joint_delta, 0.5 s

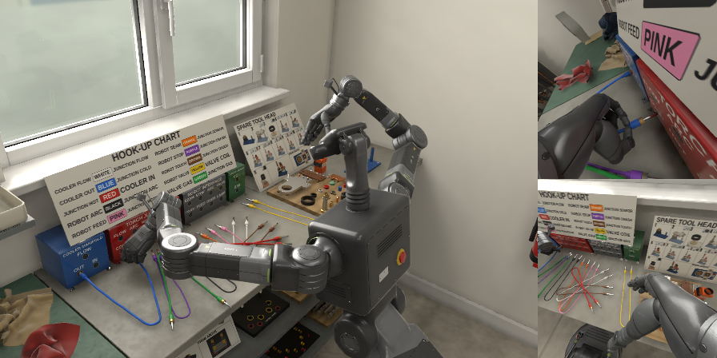R joints 144 72 -88 101 -58 95 -121, 396 -281 331, -27 55 -79, 94 -3 -34, 96, tips 15 -12 123, 21 106 124, 4 106 125, -13 107 122, -28 104 102. L joints 101 36 -95 72 -125 99 -50, 654 345 28, 23 1 -97, 3 -100 0, 0, tips 18 -38 107, 19 -54 110, 6 -45 62, -10 -43 56, -22 -42 51. Torso joints 168. Base. Camera -433 992 974, 56 -68 -47, -77 -64 2

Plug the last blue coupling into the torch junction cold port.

L499484499467498489486500t504474479i506526477m500501501r500500500l500500500 B500500500
